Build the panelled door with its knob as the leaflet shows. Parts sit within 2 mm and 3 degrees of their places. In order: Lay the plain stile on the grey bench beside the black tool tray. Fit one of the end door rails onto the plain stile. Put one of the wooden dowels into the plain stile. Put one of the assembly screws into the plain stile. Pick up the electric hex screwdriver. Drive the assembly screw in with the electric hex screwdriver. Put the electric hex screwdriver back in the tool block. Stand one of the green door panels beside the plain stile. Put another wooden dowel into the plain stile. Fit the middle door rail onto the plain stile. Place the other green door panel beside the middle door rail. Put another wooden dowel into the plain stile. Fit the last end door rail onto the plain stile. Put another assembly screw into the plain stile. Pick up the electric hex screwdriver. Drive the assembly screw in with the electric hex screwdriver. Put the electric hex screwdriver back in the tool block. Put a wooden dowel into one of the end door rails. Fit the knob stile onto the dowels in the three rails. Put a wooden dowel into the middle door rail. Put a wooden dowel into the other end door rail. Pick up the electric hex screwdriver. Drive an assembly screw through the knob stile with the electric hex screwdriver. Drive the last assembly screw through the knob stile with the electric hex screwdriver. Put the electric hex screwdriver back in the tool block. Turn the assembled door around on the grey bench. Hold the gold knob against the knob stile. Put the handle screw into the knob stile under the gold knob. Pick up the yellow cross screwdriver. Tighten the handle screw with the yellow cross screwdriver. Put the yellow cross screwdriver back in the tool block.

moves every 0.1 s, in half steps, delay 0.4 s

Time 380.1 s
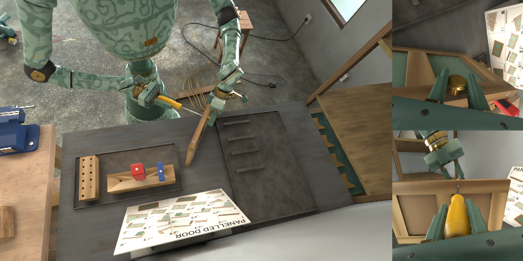C564 R501680366593499464465469411030e385652376 L540684348486591461466458416030e552634443

R500500500392500542500
R500500500391500544500
R498500499391502544500
R497500501392502542500
R497500501392500542500
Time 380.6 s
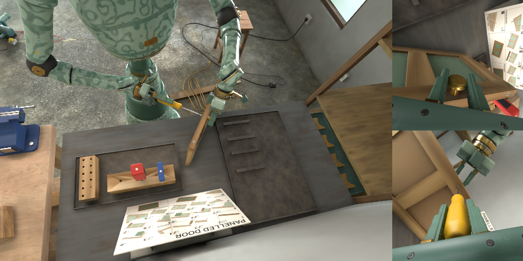C564 R501681366594499465493402483030e383654384 L541684348486591460466458416030e552634443

R500500500391500544500
R500498500391502544500
R500498500392502542500
R497500501392500542500
R497500501393500544500
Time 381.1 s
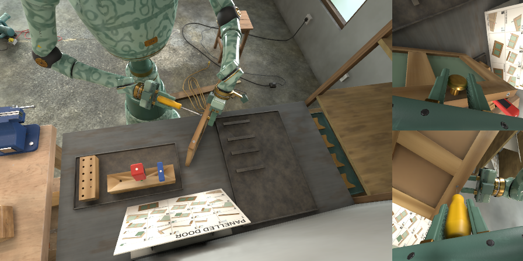C564 R501681366594500465527436572030e382657397 L541684348486591460466458416030e552634443

R500500500393502544500
R500498500392500542500
R500498500392500542500
R499498502399500540500
R499500502436500526500
